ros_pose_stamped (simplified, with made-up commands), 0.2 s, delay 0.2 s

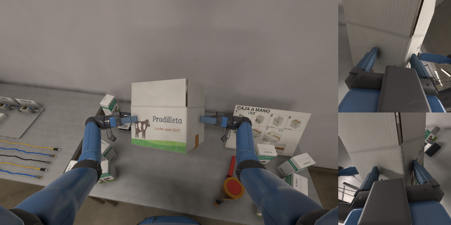R 584 -159 328, 11 99 10, 68 0 -73, 94. L 586 165 326, 12 -99 8, -67 -2 74, 94. Base. Head 0 52. Camera 107 0 975, 62 0 -78, 0 -100 0
right_pose: {position: {x: 0.5845, y: -0.1594, z: 0.3276}, orientation: {x: -0.639, y: -0.209, z: -0.306, w: 0.674}}
right_gripper: {position: 0.0940}
left_pose: {position: {x: 0.5858, y: 0.1655, z: 0.3259}, orientation: {x: 0.646, y: -0.206, z: 0.304, w: 0.669}}
left_gripper: {position: 0.0940}
base: {forward: 0.0000, left: 0.0000, turn_left: 0.000}
head: {pan: 0.001, tilt: 0.900}

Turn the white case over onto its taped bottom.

right_pose: {position: {x: 0.5858, y: -0.1540, z: 0.3248}, orientation: {x: -0.590, y: -0.428, z: -0.398, w: 0.557}}
left_pose: {position: {x: 0.5855, y: 0.1598, z: 0.3249}, orientation: {x: 0.591, y: -0.428, z: 0.397, w: 0.556}}
left_gripper: {position: 0.0934}
base: {forward: 0.0001, left: 0.0000, turn_left: 0.000}
